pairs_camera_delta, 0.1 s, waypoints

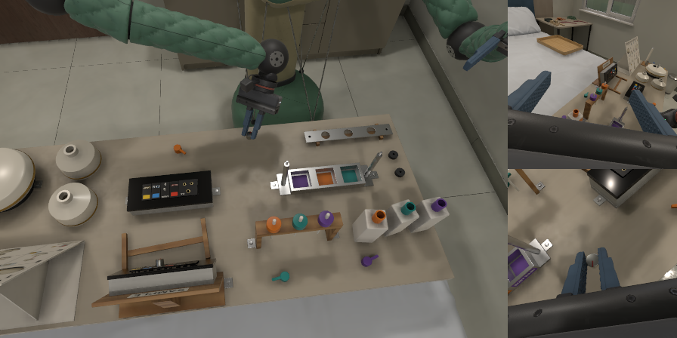R -12 -101 897, -27 90 35, -91 -36 20, 17. L 423 -148 545, -78 61 -13, -60 -68 42, 110. Camera 835, 0 -48 -88

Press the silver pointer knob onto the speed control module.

R: position x=-55 y=+21 z=-39 rotation rx=-0.1 ry=-0.1 rz=+0.0 grip=-17 | L: position x=+0 y=+1 z=+0
